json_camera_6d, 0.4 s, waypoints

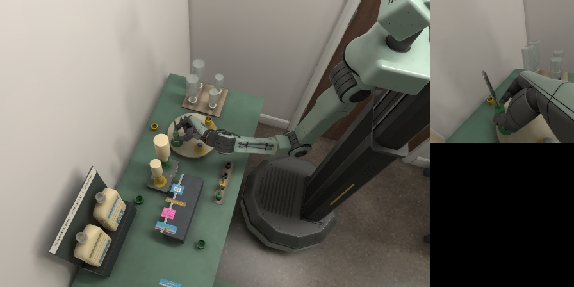R -163 -43 1434, -79 32 52, -5 -88 46, 10, tips 19 34 148, 21 73 150, 9 54 75, -14 52 67. Base. Camera 1361, 5 -47 -88
{"arm": {"position": [-0.163, -0.043, 1.434], "rotation": [-0.608, -0.343, -0.716, -0.048, -0.885, 0.464], "gripper": 0.010, "thumb": [0.019, 0.034, 0.148], "index": [0.021, 0.073, 0.150], "middle": [0.009, 0.054, 0.075], "ring": [-0.014, 0.052, 0.067]}, "base": [0.000, 0.000, 0.000]}

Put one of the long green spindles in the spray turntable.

{"arm": {"position": [-0.163, -0.038, 1.443], "rotation": [-0.612, -0.349, -0.710, -0.048, -0.879, 0.474], "gripper": 0.000, "thumb": [0.021, 0.050, 0.144], "index": [0.024, 0.059, 0.145], "middle": [0.008, 0.054, 0.076], "ring": [-0.014, 0.052, 0.067]}, "base": [0.000, 0.000, 0.000]}
